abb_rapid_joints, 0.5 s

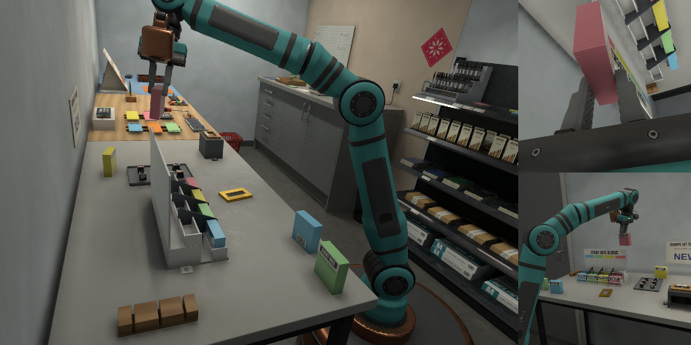R joints 21 18 57 21 102 -93, 792 -193 308, 15 31 -94, -97 23 -8, 23. Base. Camera 832 675 453, -34 -86 -38, -94 32 11
MoveAbsJ [20.7,17.7,56.7,20.7,102.4,-93.1], vmax, fine, tool0;
g_MoveTo 23.5;
Set_base [0.0,0.0,0.0];

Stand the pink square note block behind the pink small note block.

MoveAbsJ [19.5,10.6,76.9,20.8,93.7,-111.2], vmax, fine, tool0;
g_MoveTo 18.5;
